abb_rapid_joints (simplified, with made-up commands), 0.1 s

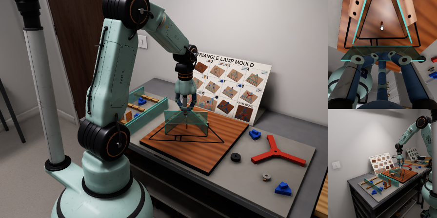R joints 1 11 115 -3 49 91, 397 -19 162, -5 -4 -100, -1 -100 4, 2, tips 0 -9 146, 7 3 146, -10 5 147. Torso joints 291. Base. Camera -403 -551 756, 66 54 -52, 61 -79 -5
MoveAbsJ [1.3,11.2,115.3,-2.8,49.3,91.2], v10, fine, tool0;
g_MoveTo 2.2;
Set_thumb [0.0,-8.6,145.9];
Set_index [6.6,3.1,145.9];
Set_middle [-10.0,5.4,146.8];
Set_torso [291.2];
Set_base [0.0,0.0,0.0];

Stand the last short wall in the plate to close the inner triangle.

MoveAbsJ [1.3,11.2,115.3,-2.9,49.2,91.1], v10, fine, tool0;
g_MoveTo 0.0;
Set_thumb [0.0,-3.2,143.2];
Set_index [-1.4,-0.9,141.9];
Set_middle [0.0,0.4,141.8];
Set_base [-0.1,-0.1,0.0];
